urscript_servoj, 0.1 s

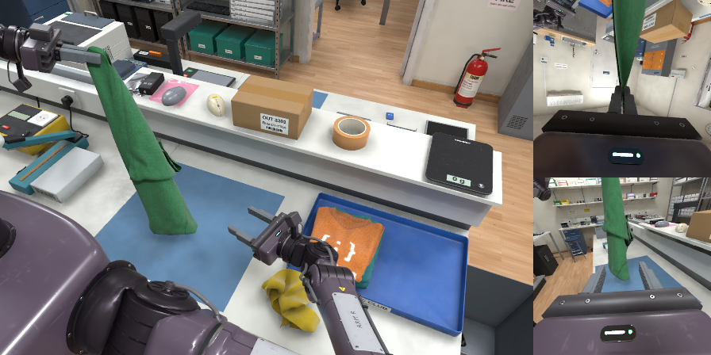R joints 36 91 -69 119 3 45 61, 417 -173 291, 26 96 -12, 97 -26 0, 60. L joints 93 87 -55 120 -41 33 -76, 475 183 603, 51 -82 -27, 84 54 -4, 3. Torso joints 859. Base. Camera -42 -437 975, 64 28 -72, 40 -92 -1
servoj([0.6301, 1.5820, -1.2033, 2.0736, 0.0601, 0.7941, 1.0575]) # right
rq_move(116) # right
servoj([1.6198, 1.5121, -0.9594, 2.0990, -0.7139, 0.5685, -1.3215]) # left
rq_move(248) # left
set_torso([0.859])
set_base([0.000, 0.000, 0.0000])

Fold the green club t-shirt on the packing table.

servoj([0.6201, 1.6113, -1.2107, 2.0868, 0.0668, 0.8020, 1.0483]) # right
servoj([1.6232, 1.4749, -0.9505, 2.1093, -0.7237, 0.5486, -1.3315]) # left
rq_move(243) # left
set_base([0.000, 0.000, 0.0003])
